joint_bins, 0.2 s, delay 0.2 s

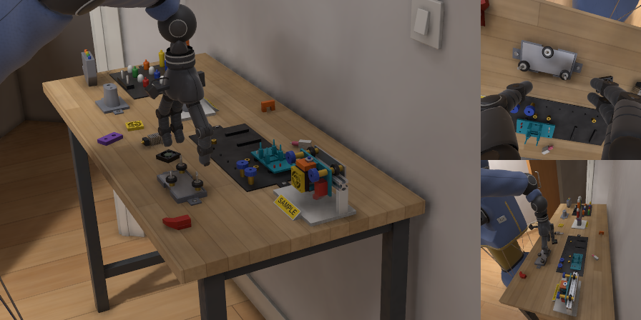R joints 134 32 -118 121 -69 29 63, 634 -127 75, 0 0 -100, -37 93 0, 106, tips 0 -65 178, 15 64 178, -15 64 178. Torso joints 405. Base. Camera 449 -1667 759, 17 89 -42, 98 -21 -5

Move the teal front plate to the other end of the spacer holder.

128 125 124 120 129 128 127 212 128 128 128 128 128 128 128 128 128 128 128 128 128
